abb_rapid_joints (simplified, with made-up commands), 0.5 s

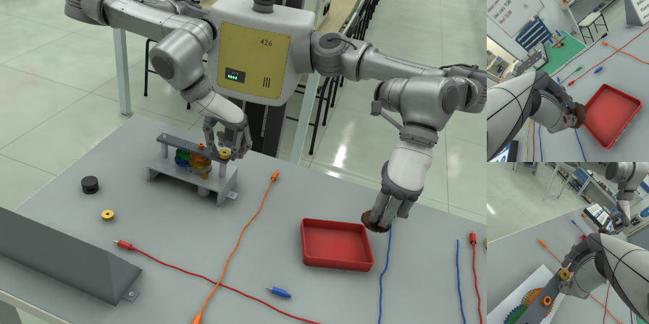R joints 104 42 -78 94 126 -57 -30, 597 64 125, 1 0 -100, -15 99 0, 28, tips 15 29 134, 26 72 135, 7 72 135, -11 44 71. L joints 67 83 -50 108 78 -70 38, 674 403 128, 0 0 -100, -100 10 0, 9, tips 16 -36 134, 26 -63 136, 7 -61 136, -11 -46 63. Torso joints 493. Camera 1286 244 648, -78 -15 -61, -27 96 11
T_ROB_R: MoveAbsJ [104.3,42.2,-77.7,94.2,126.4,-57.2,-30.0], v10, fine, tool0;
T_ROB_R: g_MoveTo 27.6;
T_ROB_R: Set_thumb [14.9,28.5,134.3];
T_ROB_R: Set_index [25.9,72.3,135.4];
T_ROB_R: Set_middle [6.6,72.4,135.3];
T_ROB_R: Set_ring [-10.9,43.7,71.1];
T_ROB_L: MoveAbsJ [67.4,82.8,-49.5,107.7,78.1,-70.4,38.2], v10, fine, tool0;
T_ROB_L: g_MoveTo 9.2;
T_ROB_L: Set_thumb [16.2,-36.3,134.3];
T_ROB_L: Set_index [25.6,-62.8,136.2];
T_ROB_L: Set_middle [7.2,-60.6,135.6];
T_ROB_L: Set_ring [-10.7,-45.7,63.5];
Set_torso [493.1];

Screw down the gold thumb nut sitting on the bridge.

T_ROB_R: MoveAbsJ [100.4,22.0,-63.7,61.4,133.3,-105.3,-87.7], v300, fine, tool0;
T_ROB_R: Set_thumb [14.8,28.6,134.4];
T_ROB_R: Set_index [25.9,71.8,135.1];
T_ROB_R: Set_middle [6.6,71.6,135.1];
T_ROB_R: Set_ring [-10.9,44.0,70.4];
T_ROB_L: MoveAbsJ [67.3,82.9,-49.5,107.8,78.1,-70.4,38.3], v10, fine, tool0;
T_ROB_L: g_MoveTo 0.0;
T_ROB_L: Set_thumb [16.2,-42.7,132.5];
T_ROB_L: Set_index [24.6,-58.2,134.8];
T_ROB_L: Set_middle [7.2,-58.6,134.7];
T_ROB_L: Set_ring [-10.7,-45.7,63.4];
Set_torso [494.4];
